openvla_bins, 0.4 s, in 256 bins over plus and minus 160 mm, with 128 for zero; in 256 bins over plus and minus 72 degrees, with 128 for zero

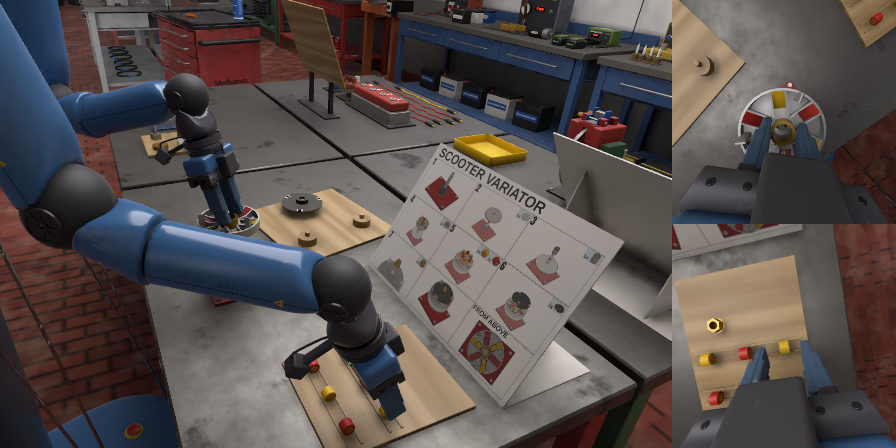R 69 241 689, 29 75 59, 43 45 -78, 43. L -202 -20 925, 24 89 38, -36 45 -82, 33. Base. Camera 599, 4 -87 -49

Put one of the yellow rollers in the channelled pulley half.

134 141 138 128 128 128 76 127 145 138 128 128 128 67 128 128 128
